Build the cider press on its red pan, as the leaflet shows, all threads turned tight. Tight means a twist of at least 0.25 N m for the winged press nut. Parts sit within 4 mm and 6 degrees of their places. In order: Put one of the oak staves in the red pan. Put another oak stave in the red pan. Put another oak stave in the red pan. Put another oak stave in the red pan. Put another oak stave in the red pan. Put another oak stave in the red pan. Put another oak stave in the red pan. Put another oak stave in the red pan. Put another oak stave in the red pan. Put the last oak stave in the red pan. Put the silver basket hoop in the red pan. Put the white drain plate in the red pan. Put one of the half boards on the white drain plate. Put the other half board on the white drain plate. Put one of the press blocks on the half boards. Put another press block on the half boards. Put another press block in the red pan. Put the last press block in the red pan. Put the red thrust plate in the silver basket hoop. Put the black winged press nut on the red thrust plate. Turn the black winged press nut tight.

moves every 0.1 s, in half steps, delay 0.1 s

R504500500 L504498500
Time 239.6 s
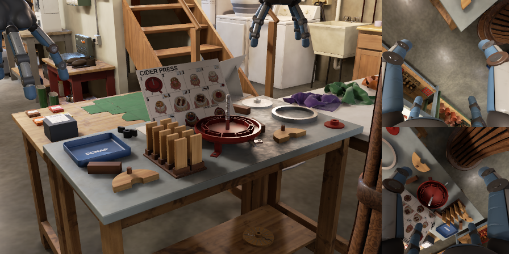C520 R571543578500600500422500437195t500390679i609500679m500609679r391500679e635447656 L406546456500600500578500563195t500610679i610500679m500390679r390500679e478488530

R504502500 L504500500
R504510500e500512500 L504508500e500512500
R504520500e502524500 L504518500e500522500
R504528500e502534500 L504528500e500532500
R502536500e500540500 L502534500e500538500
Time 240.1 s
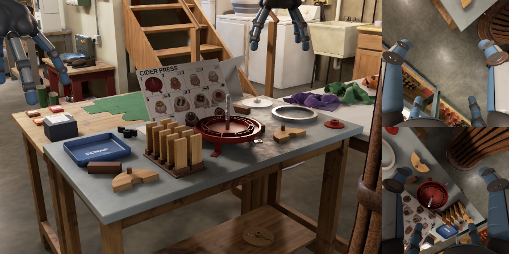C520 R571546578500600500422500437195t500390679i609500679m500609679r391500679e635449656 L406549456500600500578500563195t500610679i610500679m500390679r390500679e478490530

R504546500e500548500 L502544500e502546500
R504550500e500550500 L504548500e502548500
R504548500e500548500 L504546500e502546500
R504542498e500544500 L504540500e502542500
R504534498e500538500 L504534500e500538500
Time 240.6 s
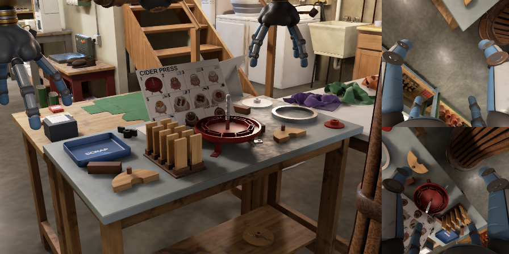C520 R571559578500600500422500437195t500390679i609500679m500609679r391500679e635462656 L406563456500600500578500563195t500610679i610500679m500390679r390500679e478503529

R502536500e500538500 L504534500e500538502
R502540500e502542500 L504536500e500540500
R504538500e502542500 L504536500e500540500
R504538500e502542500 L504536500e500542500
R504540500e502544500 L504538500e500544500
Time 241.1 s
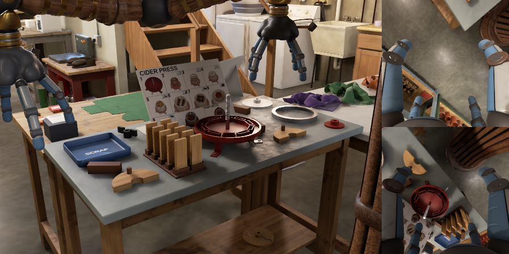C520 R571570578500600500422500437195t500390679i609500679m500609679r391500679e635473656 L406574456500600500578500563195t500610679i610500679m500390679r390500679e478514529

R504544500e500548500 L504544500e500546500
R502542500e500546500 L502542500e500544500
R502542500e500546500 L502542500e500544500
R504544500e500546500 L504540500e500544500
R504542500e500546500 L504540500e500544500
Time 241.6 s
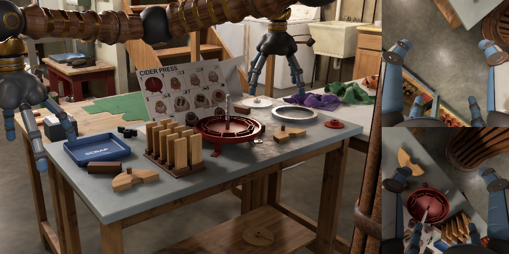C520 R571583578500600500422500437195t500390679i609500679m500609679r391500679e635485656 L406586456500600500578500563195t500610679i610500679m500390679r390500679e478526529

R504540498e500544500 L504538500e500544500
R504542500e500544500 L504540500e500544500
R504540500e500544500 L502540498e500542500
R502534500e502540500 L502534500e500540500
R502526500e502532500 L504524500e500534502
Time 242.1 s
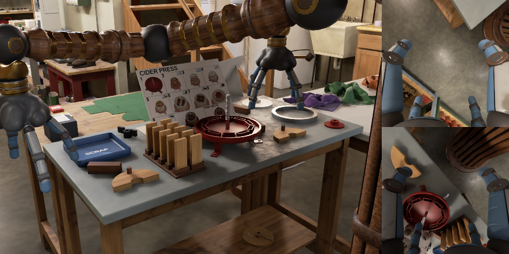C520 R571594578500600500422500437195t500390679i609500679m500609679r391500679e635497656 L406598456500600500578500563195t500610679i610500679m500390679r390500679e478538529

R504516500e502522500 L504512500e500522502
hold
hold
L504500498
hold
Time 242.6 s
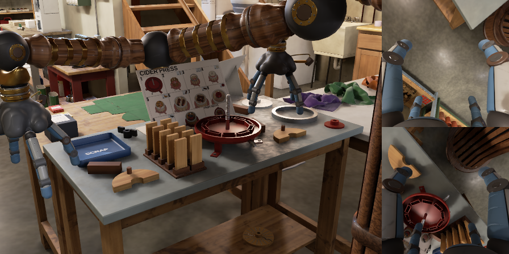C520 R571597578500600500422500437195t500390679i609500679m500609679r391500679e636501656 L407600456500600500578500563195t500610679i610500679m500390679r390500679e478543530

L502500500
R504500504t500503500i498500500m500498500r502500500
R520492521t500508500i492500500m500492500r508500500
R539482543t500512500i488500500m500488500r512500500
R555474564t500510500i489500500m500489500r511500500e605472514
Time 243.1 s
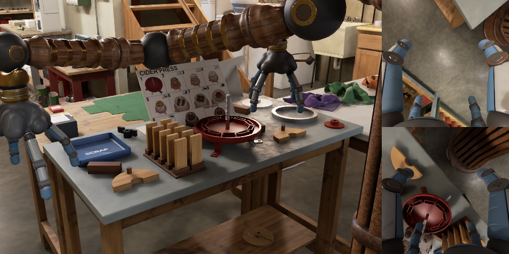C520 R574596581500600500422500437188t500396679i604500679m500604679r396500679e639501656 L406601456500600500578500563195t500610679i610500679m500390679r390500679e478543530

R566468577t500508500i489500500m500489500r511500500e627464509
R570466583t500505500i489500500m500489500r511500500e636468500
R571466585t500505500i489500500m500489500r511500500e636470490
R569466585t500506500i489500500m500489500r511500500e629472480
R569464585t500507500i489500500m500489500r511500500e628476472
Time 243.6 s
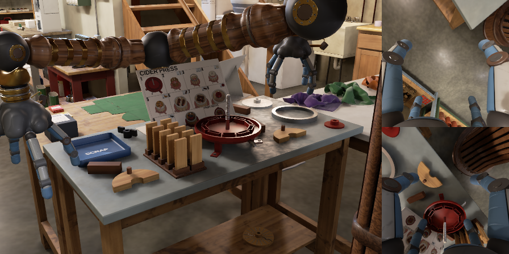C520 R592587604500600500422499437159t500408679i587500679m500587679r413500679e675492657 L407601456500600500578500563195t500610679i610500679m500390679r390500679e478543529

R569466585t500508500i489500500m500489500r511500500e620478465
R569466585t500508500i489500500m500489500r511500500e609480460
R571466585t500509500i489500500m500489500r511500500e601484456
R571466585t500509500i488500500m500488500r512500500e591488455
R569466585t500509500i488500500m500488500r512500500e579492456
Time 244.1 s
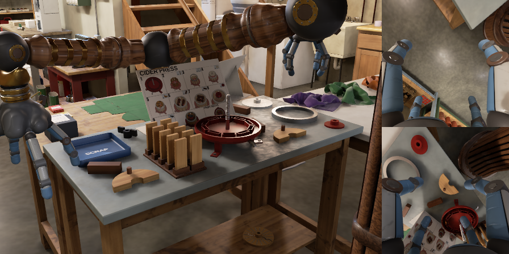C520 R610577628500600499422499437130t500421679i570500679m500570679r430500679e709486646 L407601456500600500578500563195t500610679i610500679m500390679r390500679e478543529

R568466583t500509500i488500500m500488500r512500500e569494457
R566466581t500510500i488500500m500488500r512500500e559494459
R564468577t500512500i487500500m500487500r513500500e549490462
R553472562t500512500i487500500m500487500r513500500
R538480545t500512500i494500500m500494500r506500500
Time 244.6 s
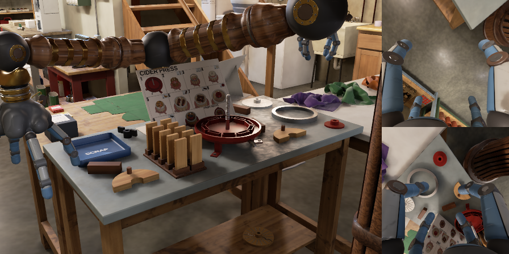C520 R629568651500600499422499437096t500437679i552500679m500552679r448500679e730484633 L407601456500600500578500563195t500610679i610500679m500390679r390500679e478543529

R518490523t500513500i495500500m500495500r505500500
R506496506t500513500
R500500498502500500500t500508497i485500495m500485495r515500495
Rt500502500i498500500m500498500r502500500
Rt500501500i501500500m500501500r499500500 L502496502t500497500i497500500m500503500r503500500
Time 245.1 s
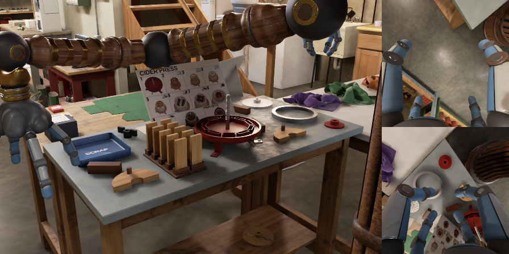C520 R632566656500600500422500437066t500454678i540500677m500540677r460500677e733484630 L407601456500600500578500563195t500610679i610500679m500390679r390500679e478543529

Rt500501501 L500488528504506504500t500492500i491500500m500509500r509500500
R502498498 L494476557509512507500t500488500i488500500m500512500r512500500
L492466585509516509500t500490500i489500500m500511500r511500500
L492460603511520509500t500492500i489500500m500511500r511500500e532472554
L490456609513522511500t500495500i489500500m500511500r511500500e534464556
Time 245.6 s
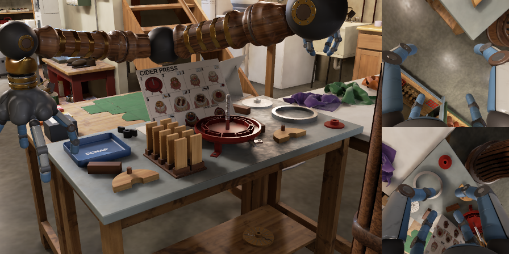C520 R632566656500600500422500437070t500455679i544500679m500544679r456500679e733484630 L405595471495600506584501555173t500597679i596500679m500404679r404500679e482541536

L490456609513522513500t500495500i489500500m500511500r511500500e536470551
L490458609513522513500t500494500i489500500m500511500r511500500e538472549
L490458607513520513500t500493500i489500500m500511500r511500500
L488456607513520515500t500492500i489500500m500512500r512500500
L490458609511522515500t500491500i488500500m500512500r512500500
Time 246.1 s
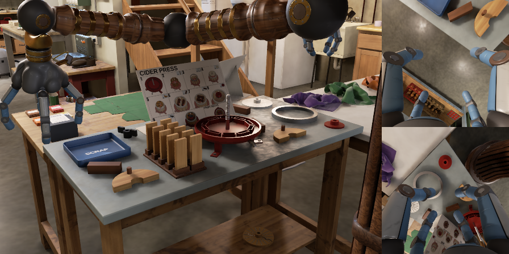C520 R632566656500600500422500437070t500455679i544500679m500544679r456500679e733484630 L401583503485597519593507537147t500587679i580500679m500420679r420500679e492532550

L490458609511522515500t500491500i488500500m500512500r512500500e541478539
L490458607511520517500t500491500i488500500m500512500r512500500e537472535
L488458607509520517500t500491500i488500500m500512500r512500500e541476535
L488458609509520517500t500491500i488500500m500512500r512500500e536482529
L488458609509520517500t500489500i488500500m500512500r512500500e540484529
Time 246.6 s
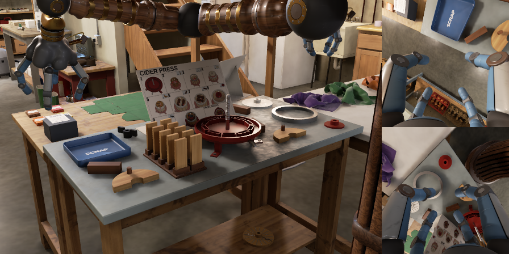C520 R632566656500600500422500437070t500455679i544500679m500544679r456500679e733484630 L397571535475591532596520518115t500573679i562500679m500438679r438500679e503525561

L490460607509520519500t500488500i488500500m500512500r512500500
L488458607509518519500t500488500i487500500m500513500r513500500
L488458605507518519500t500488500i487500500m500513500r513500500
L490458605508518521500t500487500i487500500m500513500r513500500e532488520
L489460599508516521500t500487500i487500500m500513500r513500500e525488516
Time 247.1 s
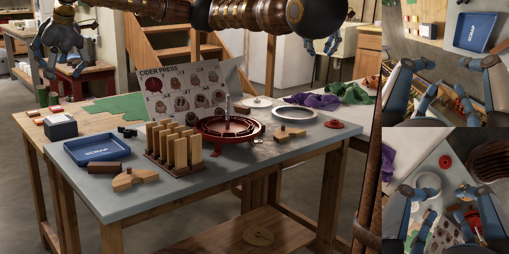C520 R632566656500600500422500437070t500455679i544500679m500544679r456500679e733484630 L394559566466584543593536503079t500555679i544500679m500456679r456500679e513522568

L492468579507514517500t500487500i487500500m500513500r513500500e519496511
L494478555505510512500t500487500i494500500m500506500r506500500
L494488527502504506500t500487499i494500499m500506499r506500499
Lt500493499i497500499m500503499r503500499
L500500494502500502500t500492497i484500494m500516494r516500494
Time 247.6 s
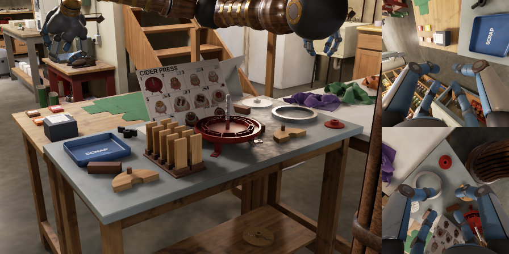C520 R632566656500600500422500437070t500455679i544500679m500544679r456500679e733484630 L392553584461578549588547496045t500535679i531500679m500469679r469500679e518520571

Lt500499500i498500500m500501500r501500500
Lt500497501
hold
Lt500496499i495500498m500505498r505500498
L500500494t500498500i502500500m500499500r499500500
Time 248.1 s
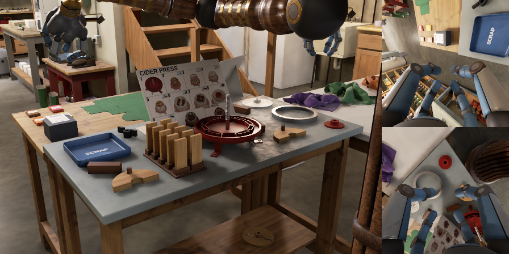C520 R632566656500600500422500437070t500455679i544500679m500544679r456500679e733484630 L392553584461577550588547496038t500530679i527500679m500472679r472500679e518520571

L499500492
hold
Li502500501m500498501r498500501
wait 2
L500498496e496512496
Le487544489
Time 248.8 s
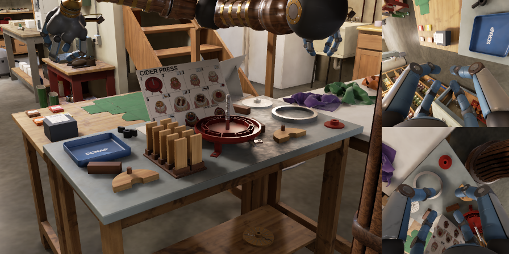C520 R632566656500600500422500437070t500455679i544500679m500544679r456500679e733484630 L392553583461577550588547496037t500529679i529500679m500471679r471500679e518520571

Le481568481
L498502496e478570478
Le476564474
Le478562472
Le478560470
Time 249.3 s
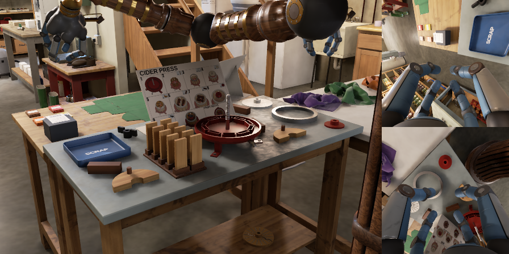C520 R632566656500600500422500437070t500455679i544500679m500544679r456500679e733484630 L391553583461578549588547496037t500529679i529500679m500471679r471500679e514536566

Le473556466
Le473554462
Le473552460
Le473548460
Le471542458
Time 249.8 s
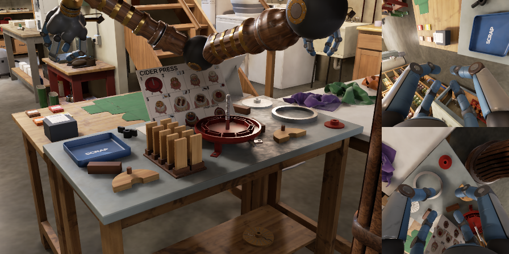C520 R632566656500600500422500437070t500455679i544500679m500544679r456500679e733484630 L391553583461578549588547496037t500528679i529500679m500471679r471500679e508551557

Le473540456
Le473536456
Le473532456
Le470528454
L500498496e470526452
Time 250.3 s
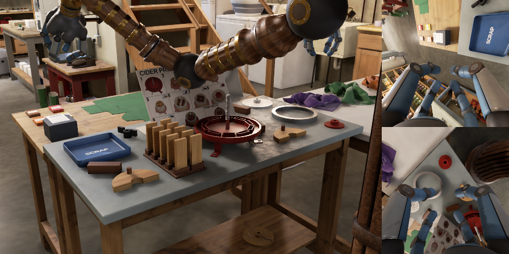C520 R632566656500600500422500437070t500455679i544500679m500544679r456500679e733484630 L391553583461578549588547496037t500528679i529500679m500471679r471500679e501562545

Le470524452
Le472520452
Le472516452
Le472514452
Le472512452
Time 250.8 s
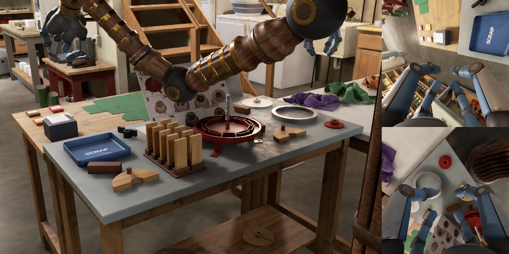C520 R632566656500600500422500437070t500455679i544500679m500544679r456500679e733484630 L392553583461578549588547496037t500528679i529500679m500471679r471500679e493569531

Le472508452
Le472506450
Le474504454
hold
hold
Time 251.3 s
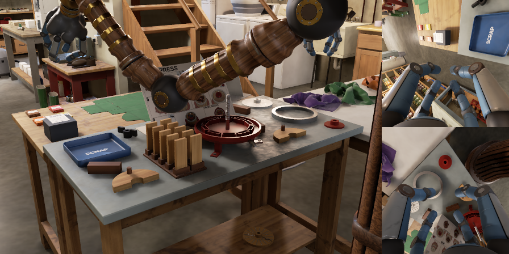C520 R632566656500600500422500437070t500455679i544500679m500544679r456500679e733484630 L391553583460578549588547496037t500528679i529500679m500471679r471500679e486572518

hold
hold
L524508496492516503500
L550516494482534505500
L571524491475550508500
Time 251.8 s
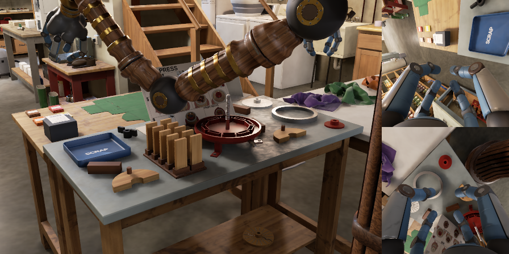C520 R632566656500600500422500437070t500455679i544500679m500544679r456500679e733484630 L394554583463578549587548490037t500528679i529500679m500471679r471500679e486572517

L583528490471560508500e498514476
L575526490477556508500e485510455
L564522493482548505500e469500428
L558522492486544501500e462492421
L565524489486548501500e464486420
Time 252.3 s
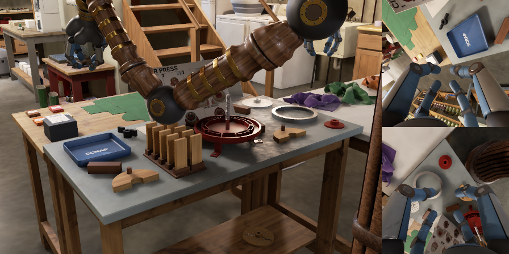C520 R632566656500600500422500437070t500455679i544500679m500544679r456500679e733484630 L414561582478587545566547441037t500528679i529500679m500471679r471500679e483576505

L585532488482560503500e468486418
L605538486480564503500e472484420
L617544483478556502500e477484428
L625550481476544502500e479482439
L625552481474536502500e478472448
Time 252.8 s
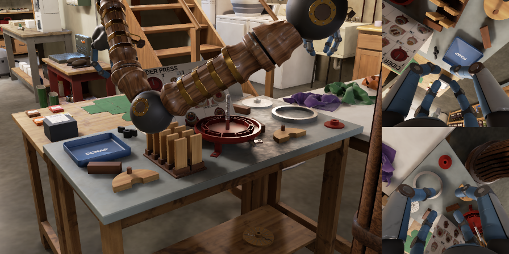C520 R632566656500600500422500437070t500455679i544500679m500544679r456500679e733484630 L440571579495594535525535410037t500528679i529500679m500471679r471500679e476574483

L625550481474532502500e470454454
L625550481474530502500e461434463
L623552481474530500500e458420477
L617554481476528496500e459408493
L599564483480524496500e464408505
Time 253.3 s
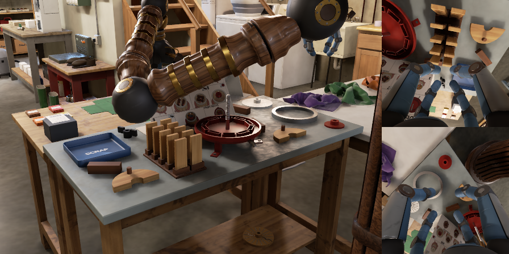C520 R632566656500600500422500437070t500455679i544500679m500544679r456500679e733484630 L475586574497599512494512401037t500528679i529500679m500471679r471500679e467560472

L567582487486516497500e472422502
L535586491492508497500e484452501
L514574495498504496500e498492498
L504552496e506516496
L500524496
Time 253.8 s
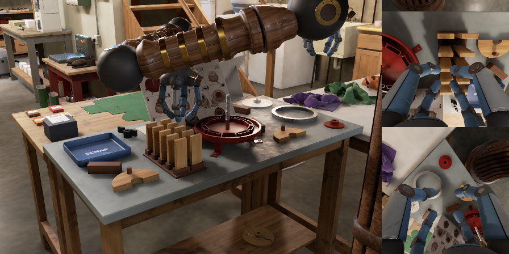C520 R632566656500600500422500437070t500455679i544500679m500544679r456500679e733484631 L491607571499600500481499402037t500528679i529500679m500471679r471500679e462544472

hold
hold
hold
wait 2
L500498500
hold
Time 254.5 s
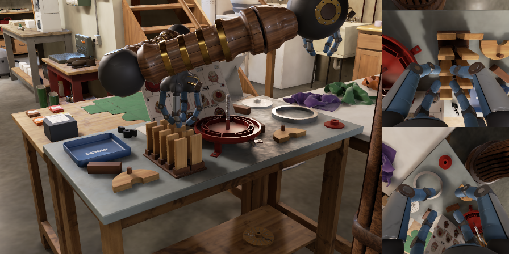C520 R632566656500600500422500437070t500455679i544500679m500544679r456500679e733484631 L491610571500600500481500402037t500528679i529500679m500471679r471500679e462546471

L500498498
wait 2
L498504498
L496512498t500497500i497500500m500503500r503500500
L498528498t500498499i496500499m500503499r503500499
L500540496t500493497i489500495m500511495r511500495
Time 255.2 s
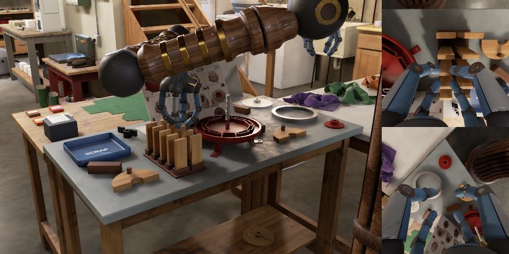C520 R632566656500600500422500437070t500455679i544500679m500544679r456500679e733484631 L490611572500600500481500402036t500528679i529500679m500472679r472500679e462546471

L500528496t500496500i496500500m500504500r504500500
Lt500492501i493500501m500507501r507500501
Lt500501500i500500501m500499500r499500500
Lt500491495i486500493m500514493r514500493
Lt500485491i477500486m500523486r523500486
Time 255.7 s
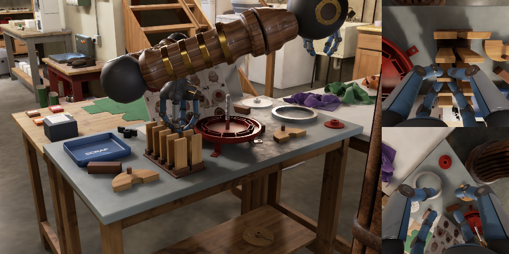C520 R632566656500600500422500437070t500455679i544500679m500544679r456500679e733484631 L490617571500600500481500402022t500521679i521500679m500479679r479500678e463549470

L500494498t500484491i477499486m501523487r523501487
L500470498i481496488m503518489r519504489
L502442498i484493490m505517490r518507489e489466509
L502420500500504500500i485492490
L502406506500510500500i485491490r518508489
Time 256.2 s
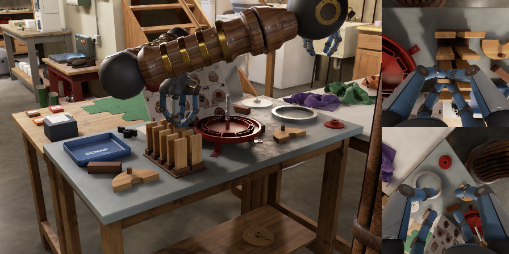C520 R632566656500600500422500437070t500455679i544500679m500544679r456500679e733484631 L490610572500600500481500402012t500517675i514505675m497485675r485496675e462546471

L505398520500516498500
L511398535498522498500i485490490m506517490r518510489e490440559
L517416561498528500500e492418579
L524442582500534500500i485489490r518511489e499414592
L533472598500540500500e512448605
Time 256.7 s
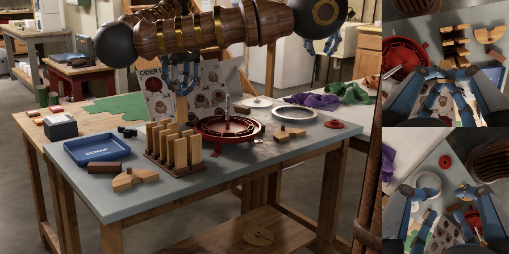C520 R632566656500600500422500437070t500455679i544500679m500544679r456500679e733484631 L492584580500600500464500407012t500517676i514504675m497485675r485496675e459528483

L542496603502544500500i485488491m507517490r518513489e525484614
L554508600502546500500e530498608
L565512591502546500500i485487490r518514488e536500604
L578512578502548502500e542502601
L591514565502548502500t499488493i485486490m508517490r518515488e543508589
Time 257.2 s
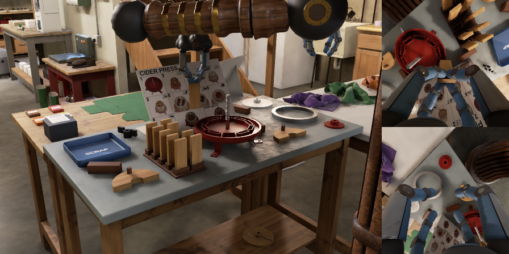C520 R632566657500600500422500437070t500455679i544500679m500544679r456500679e733484630 L505582609501600499429500430012t500517676i514504675m497485675r484497675e465521513

L602516550502546500500e544510581
L607518538502546500500t499488493i485485490r518516488e546510575
L610520528502544500500e547512571
L608524518502540500500t499487492i485483489m509517489r518517487e545514561
L589530511502534500500e540518549
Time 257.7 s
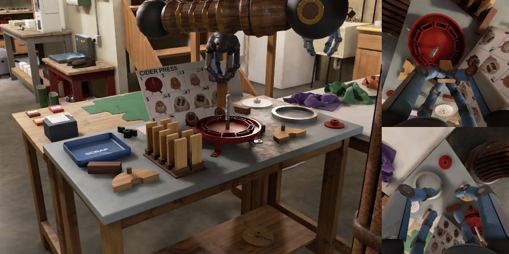C520 R632566656500600500422500437070t500455679i544500679m500544679r456500679e733484630 L534587623500600499405499468012t500517676i514504675m497485675r484497675e478522536

L567536507502526498500e531524534
L534536501e517522517
L508530497t499487492i485483490m510517489
L500516496502500500500
hold
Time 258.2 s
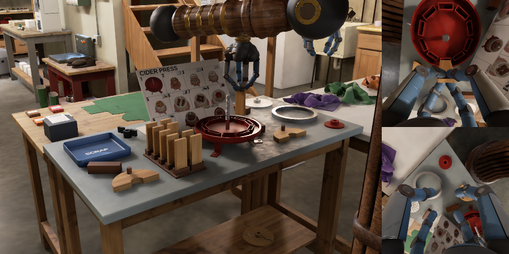C520 R632566656500600500422500437070t500455679i544500679m500544679r456500679e733484631 L549597626500600499401500487012t500517676i514504675m497485675r484497675e485527544

L500498496t499487492m511517489
Lt499487492
Lt499487492
L498504498500498500500t499487492m512517489
L498510498500494500500t498487492
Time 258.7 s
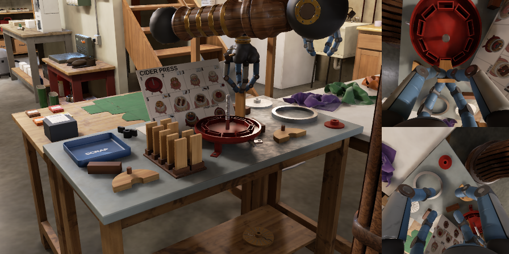C520 R632566656500600500422500437070t500455679i544500679m500544679r456500679e733484630 L549598626500600500401500487012t500517676i514504675m497485675r484497675e485527543

L500516496t498487492
L500518496t498487492
L500510496502500500500t498487492i484483489r518517488
Lt498487492m513517489
Lt498487492
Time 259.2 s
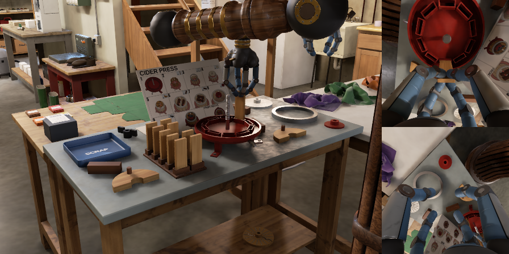C520 R632566656500600500422500437070t500455679i544500679m500544679r456500679e733484630 L549602626500600500401500484012t500517676i514504675m498485675r485497675e485530543

Lt498487492
L500500498t499490494i487491492m505513492r515508491
L500510498t500497498i496496498m504505498r505504498
L500518498t500501500i501500500m500499500r499500500
L500512496t500501500r499501500
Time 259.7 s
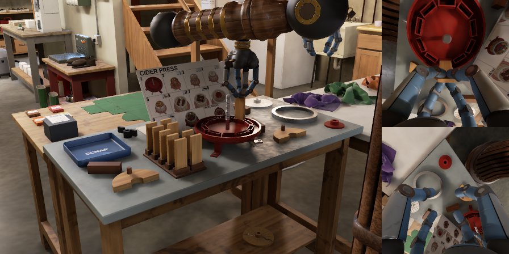C520 R632566656500600500422500437070t500455679i544500679m500544679r456500679e733484630 L549603626500600500401500484013t500518676i515505675m497484675r484496676e485530543

L500502496t500502500i502499500m501498500r498501500
Lt500502500i503499500m501498500r498501500
Lt500506500i508498500m502493500r494502500
L500494498t500509502i511496503m503490502r491503502
L500488498i510496503r491503502
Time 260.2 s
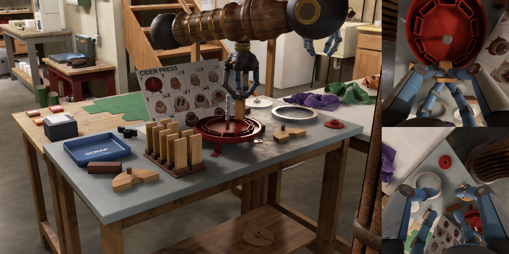C520 R632566656500600500422500437070t500455679i544500679m500544679r456500679e733484630 L549604626500600500401500484023t500523676i520504675m498480675r479497676e485532543

L500470496t500504502m501494503r494502503
L498450496500498500500e496470502
L487438489500492500500i502499501m500498501r498501501e492464499
L474436478500484500500e483470485
L449452464500470498500i501500501e467484460
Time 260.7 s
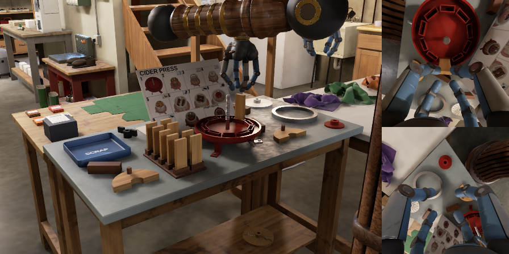C520 R632566656500600500422500437070t500455679i544500679m500544679r456500679e733484630 L547593625500600501402500480037t500529679i528500678m500471679r471500679e483526542

L424472448500460500500e453492437
L411494438498456500500e450504426
L409510437498454498500e454518419
L409522437500452498500e458522415
L411530438500452500500e461520413
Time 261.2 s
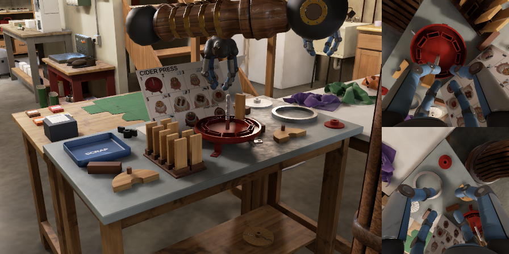C520 R632566656500600500422500437070t500455679i544500679m500544679r456500679e733484630 L525590610500600501418501443038t500529679i529500679m500471679r471500679e471525523

L413532438498454500500
L411534438498454500500
L411536438498454500500e478522415
L413536438500454500500
L415538440500456502500
